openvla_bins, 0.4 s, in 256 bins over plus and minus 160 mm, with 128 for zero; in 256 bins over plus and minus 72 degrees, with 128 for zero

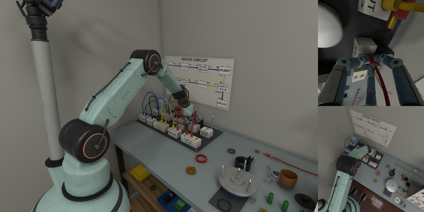R 236 102 1102, 47 73 50, 76 -62 18, 13, tips 0 -13 144, 12 9 147, -13 8 146. Base. Camera 590, -5 -93 -38

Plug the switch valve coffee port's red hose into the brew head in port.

130 123 126 126 126 133 26 128 128 128 128 128 128 128 128 128 128 128 128
